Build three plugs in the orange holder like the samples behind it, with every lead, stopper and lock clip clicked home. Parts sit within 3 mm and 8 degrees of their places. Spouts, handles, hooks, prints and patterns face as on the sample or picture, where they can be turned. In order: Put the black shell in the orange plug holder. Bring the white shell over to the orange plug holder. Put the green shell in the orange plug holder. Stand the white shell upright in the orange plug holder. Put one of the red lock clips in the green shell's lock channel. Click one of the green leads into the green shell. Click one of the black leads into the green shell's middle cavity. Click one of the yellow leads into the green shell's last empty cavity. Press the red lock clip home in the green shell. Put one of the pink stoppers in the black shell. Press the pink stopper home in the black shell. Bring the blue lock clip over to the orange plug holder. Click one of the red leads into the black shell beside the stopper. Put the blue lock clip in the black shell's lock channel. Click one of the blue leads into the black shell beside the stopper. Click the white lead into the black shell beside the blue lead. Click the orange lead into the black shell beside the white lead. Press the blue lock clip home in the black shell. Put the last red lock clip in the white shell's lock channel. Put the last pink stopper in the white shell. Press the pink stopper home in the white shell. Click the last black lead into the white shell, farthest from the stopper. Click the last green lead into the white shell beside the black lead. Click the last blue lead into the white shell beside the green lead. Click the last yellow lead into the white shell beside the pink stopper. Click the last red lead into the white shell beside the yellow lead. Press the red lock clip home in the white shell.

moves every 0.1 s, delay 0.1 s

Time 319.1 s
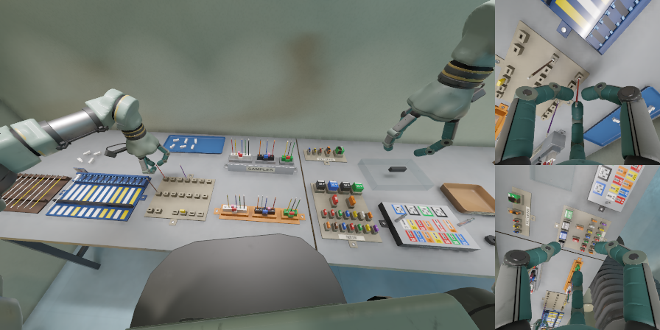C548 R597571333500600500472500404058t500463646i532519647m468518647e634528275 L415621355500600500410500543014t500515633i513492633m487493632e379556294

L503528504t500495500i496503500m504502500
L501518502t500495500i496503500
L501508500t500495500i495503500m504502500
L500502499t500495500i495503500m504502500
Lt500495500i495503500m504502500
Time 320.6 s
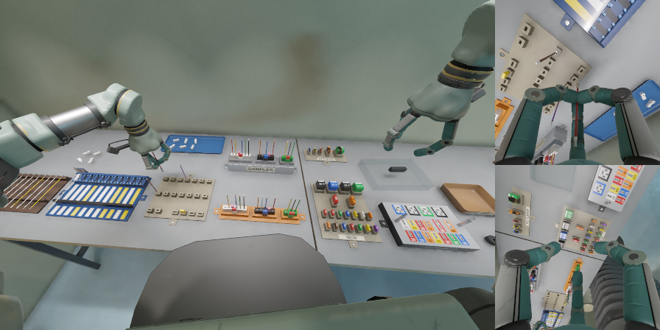C548 R597572333500600500472500404058t500463646i532519647m468518647e634528275 L419614354500600500410500543000t500506631i506497632m493496632e381554295

L550489471
L554499469
L555501469
L556502468
L556502468
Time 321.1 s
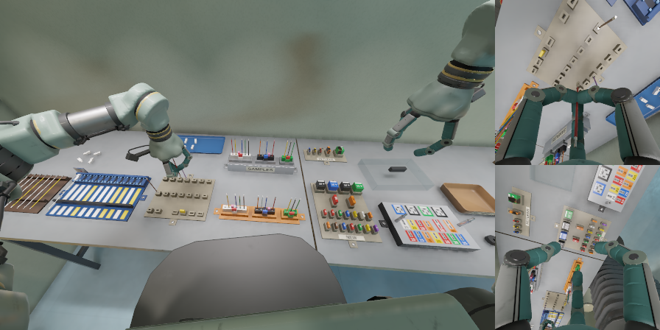C548 R597572333500600500472500404058t500463646i532519647m468518647e634528275 L443611341499600500410499543000t500506631i506497632m493496632e385553299

L555502468
L555503468
L554506470
L552510471
L543516476
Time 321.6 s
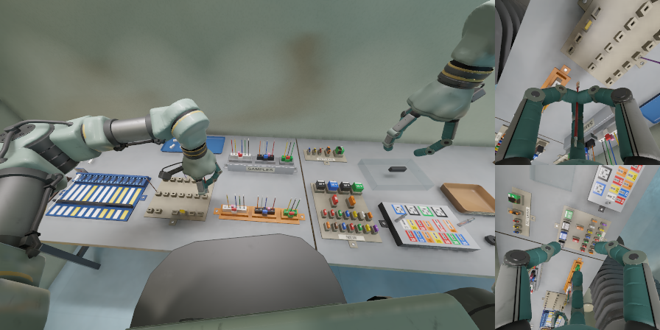C548 R597572333500600500472500404058t500463646i532519647m468518647e633528275 L469613328499600500410499543000t500506631i506497632m493496632e399557309

L532520482
L518520489
L507516495t500482484i475513472m525514471
L501510498
hold
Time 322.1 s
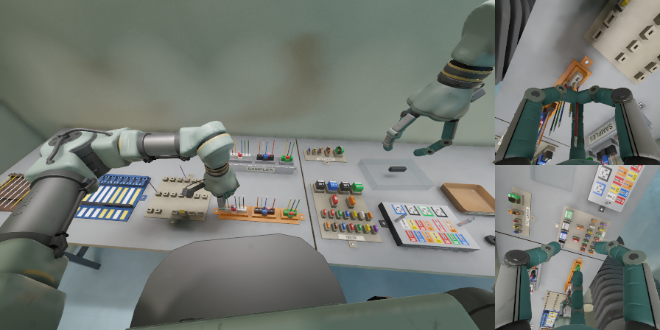C548 R596572333500600500472500404058t500463646i532519647m468518647e633528275 L480621322500600500410500543000t500506631i506497632m493496632e410565314

hold
hold
L498501499500501498500
L497504499499501497500
L497505499499501497500
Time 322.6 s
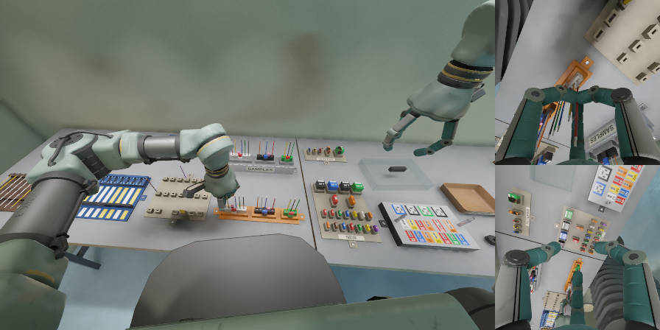C548 R596572333500600500472500404058t500463646i532519647m468518647e633528275 L480623322501600499410501544000t500506631i506497632m493496632e409567313

L498506499
L499508499
L499511499
L500513499
L499515499
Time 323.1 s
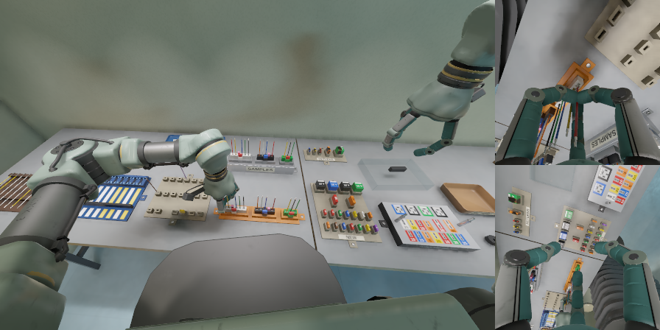C548 R597572333500600500472500404058t500463646i532519647m468518647e633528275 L479627322503600499410503544000t500506631i506497632m493496632e408569312

L499515499
L499514499m526513470
L499516499
L499517499t500481484i475514472m525514473
L499517499
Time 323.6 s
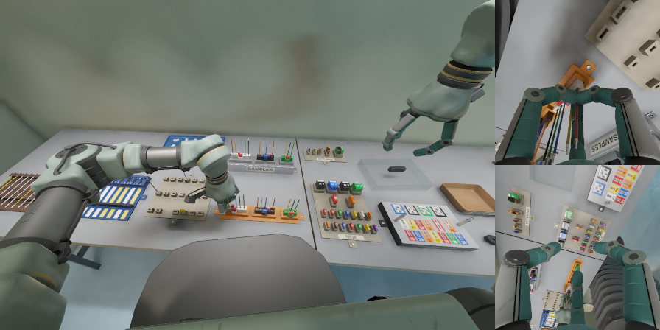C548 R597571334500600500472500404058t500463646i532519647m468518647e633528276 L480630323503600500410503544000t500506630i506497631m493496631e408572313

hold
hold
L499508498
L499501498t500486489i479512481m520512482
L499500498t500495497i492505495m508505495
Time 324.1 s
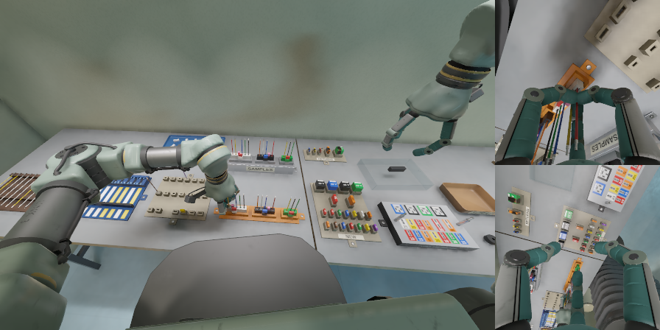C548 R597572334500600500472500404058t500463646i532519647m468518647e633528277 L480630323503600500410503544000t500506630i506497631m493496631e408572312

Lt500501500i500500499m500500499
Lt500502500i502499500m499499500
Lt500504500i503498500m497498500
Lt500505500i504498500m496498500
L499499499t500506501i505497501m495497501
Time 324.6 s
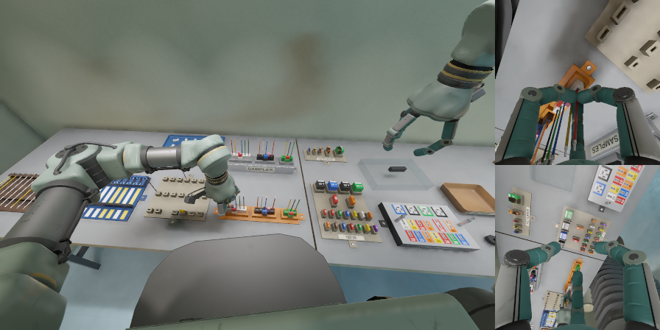C548 R597571333500600500472500404058t500463646i532519647m468518647e633528275 L479630322503600499410503544004t500510631i509495631m491495631e408572312

Lt500505501
Li503498501
Lt500502501m499499501
L500499499t500505501i504497501m496498501
L503499500t500505501i505497501m496498501
L508499501
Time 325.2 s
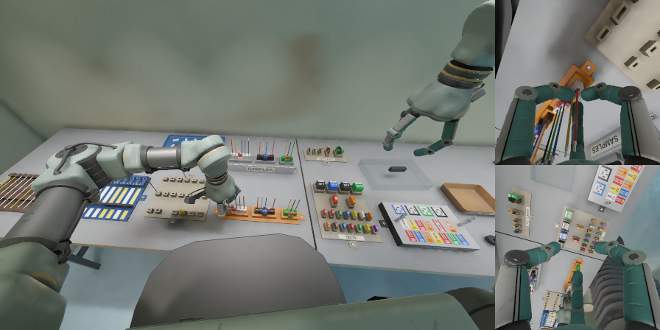C548 R597572333500600500472500404058t500463646i532519647m468518647e633528275 L480630322503600499410503544015t500516632i513492632m486492632e408572312

L514498503501500501500i502499500m498499500
L519498503501500502500t500501500
L517498503501500502500
L512499501
L505502500
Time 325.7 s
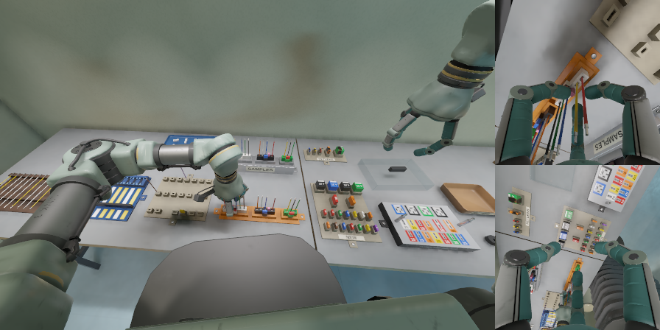C548 R597572333500600500472500404058t500463646i532519647m468518647e633528275 L486630323501600500410501545023t500520632i517490633m483490633e416572315

L501506499
L499511499
L499514499
L499517500i502499503
L499518501i503498505
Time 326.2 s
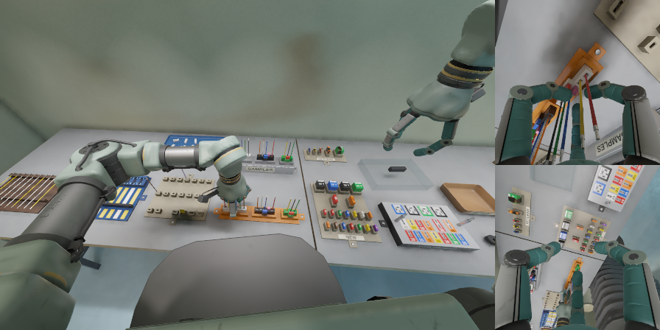C548 R596571333500600500472500404058t500463646i532519647m468518647e633528276 L487632324501600499410501544022t500520632i515492628m483490632e417573315

L498516502i504497508
L498515503i504496511
Li505495514
Li506494515
L498514503502499501500i507493516
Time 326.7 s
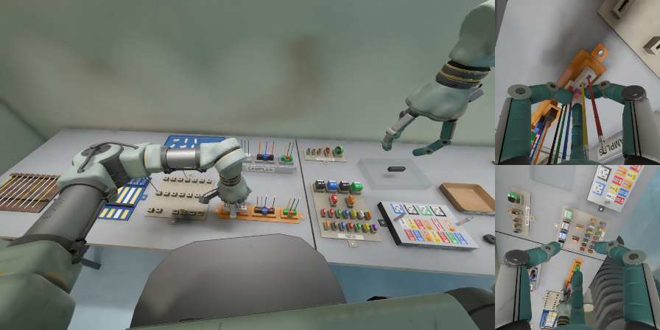C548 R596572334500600500472500404058t500463646i532519647m468518647e633528277 L488634324501600499411502545021t500520632i515493624m483490632e417574316

Li508492517
Li508492517
L498513503i507492517
L498506503
L497498503t500505500i512489515m496497500
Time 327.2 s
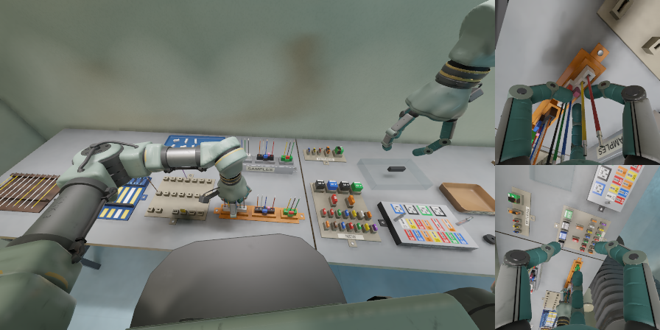C548 R596572334500600500472500404058t500463646i532519647m468518647e633528277 L488633324501600499410501544022t500520632i515493627m483490632e418574316

L492494503t500508500i516486512m493496500
L484491502i517486509
L470482501i515488505
L458471501
L450462503i501502497
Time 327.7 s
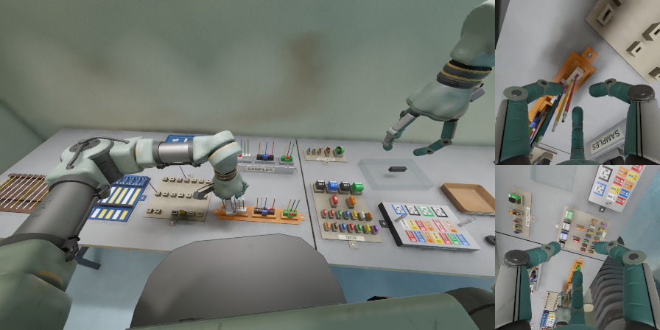C548 R596572333500600500472500404058t500463646i532519647m468518647e633528275 L483628324500600499410500544044t500527632i529479640m476487633e413570314

L448460504i493508493
L448459505i492508493
L448459506i494506495
L448459506
L449460505
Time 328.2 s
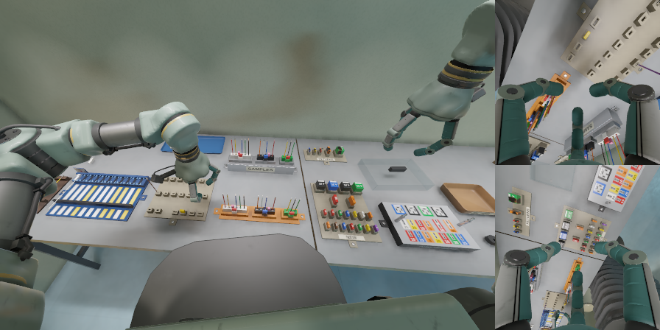C548 R597571333500600500472500404058t500463646i532519647m468518647e634528275 L460611327500600500410500544041t500528632i526485634m476486633e393556305

L453464504500501500500
L459468504
L469477503
L480484502
L490492500
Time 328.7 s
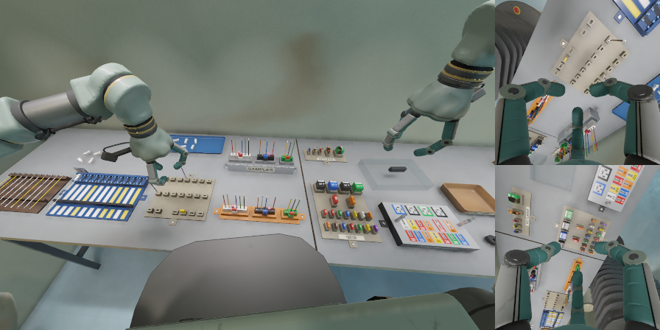C548 R597571333500600500472500404058t500463646i532519647m468518647e634528275 L440596330501600501411500545040t500528632i525486633m476486633e380545294

hold
hold
L499499499
hold
hold
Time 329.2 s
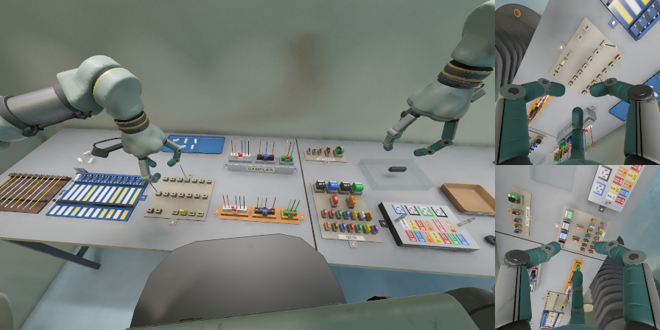C548 R597572333500600500472500404058t500463646i532519647m468518647e634528275 L437594330500600500411500545040t500528632i525486633m476486633e378544292

hold
hold
hold
hold
hold
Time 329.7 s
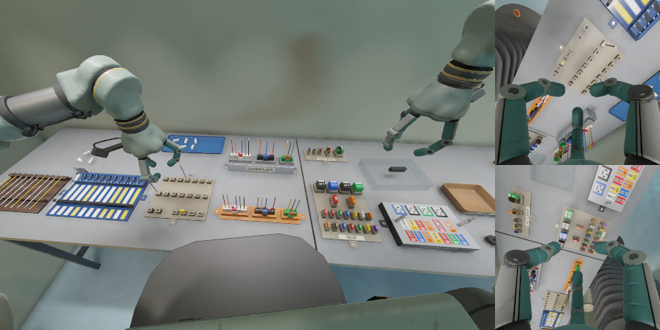C548 R597572333500600500472500404058t500463646i532519647m468518647e634528275 L437594330500600500411500545040t500528632i525486633m476486633e378544292

done
